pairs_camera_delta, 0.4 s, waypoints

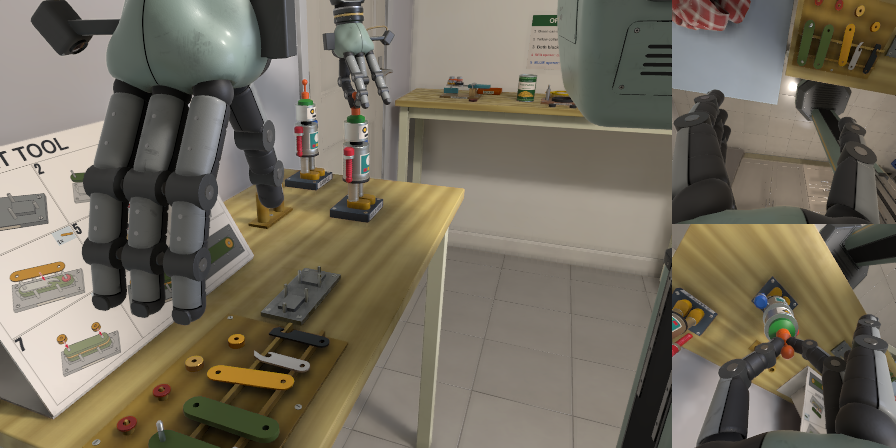R 39 -255 1038, 9 95 29, 45 22 -86, 0, tips 0 -8 144, 23 87 141, 0 10 146, -23 81 144. L -71 1 313, 2 92 39, 30 -38 88, 126, tips 0 76 145, 23 -74 147, 0 -74 147, -23 -74 147. Base. Camera 1269, -1 -92 -39

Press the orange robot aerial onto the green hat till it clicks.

R: position x=+0 y=+15 z=+6 rotation rx=+0.1 ry=+0.0 rz=-0.1 thumb thumb_x=+0 thumb_y=+5 thumb_z=-2 index index_x=+0 index_y=+8 index_z=-6 middle middle_x=+0 middle_y=-7 middle_z=-2 ring ring_x=+0 ring_y=+7 ring_z=-5 | L: position x=+0 y=+0 z=+0 rotation rx=+0.0 ry=+0.0 rz=+0.1 | base forward=+0 left=+0 turn_left=+0.0
